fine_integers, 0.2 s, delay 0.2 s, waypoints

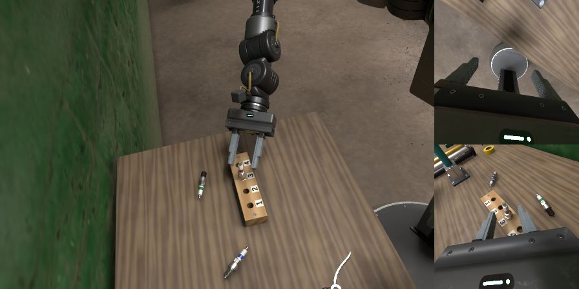R 481 -302 69, 66 57 -49, 65 -76 0, 45. L 367 124 220, 0 0 -100, 0 -100 0, 110. Base. Camera 716 167 718, -24 -63 -74, -86 50 -14
48112,-30173,6937,-22929,-8523,-13317,4515,36728,12448,21952,31415,20,-7,11000,0,0,0

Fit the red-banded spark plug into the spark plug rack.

45443,-32432,13310,-22881,-8491,-13232,4515,36657,12475,21902,31414,20,5,11000,40,0,8
